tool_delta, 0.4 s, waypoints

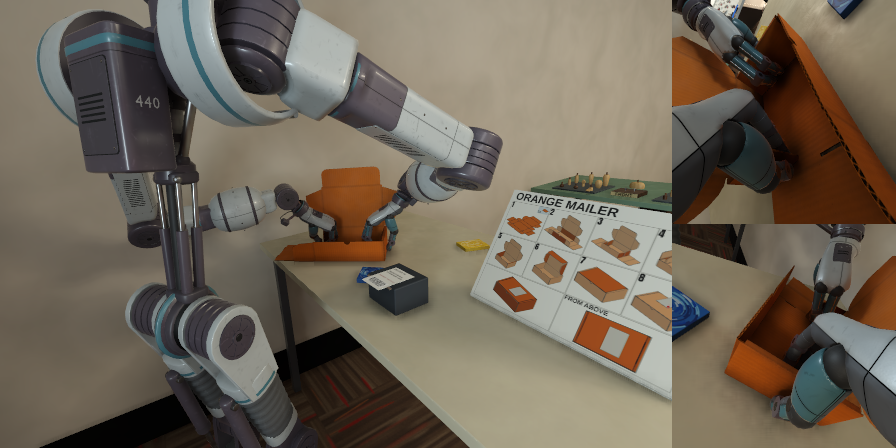R 126 456 1169, -1 100 0, -98 -1 19, 31, tips 21 32 152, 30 81 152, 6 85 152. L -81 458 1236, 1 93 37, -100 0 4, 0, tips 20 -46 152, 26 -63 152, 6 -63 154. Base. Camera 481, -3 29 96, 100 9 0

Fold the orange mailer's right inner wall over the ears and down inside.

R499498504501500500476t503530491i499484497m500490498 L506502517499501500501t505472489i503515493m501510495
